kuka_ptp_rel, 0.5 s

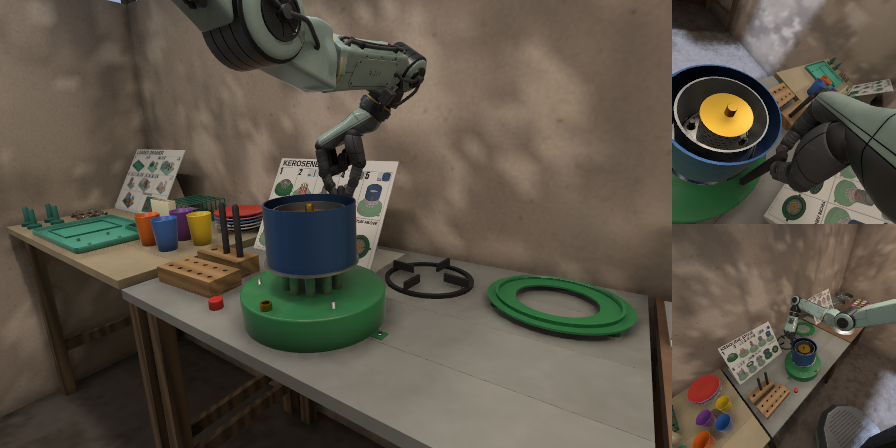R joints -13 46 47 35 -106 -106, 640 234 231, 0 0 -100, -57 82 0, 4, tips 20 38 148, 22 68 151, 8 54 76, -14 52 67. Torso joints 778. Base. Camera 169 -381 357, 58 78 -25, 80 -60 -3

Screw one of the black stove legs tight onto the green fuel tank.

PTP_REL {A1 0.42, A2 0.68, A3 -2.16, A4 -0.32, A5 0.97, A6 -1.25}
GRIP(0.0)
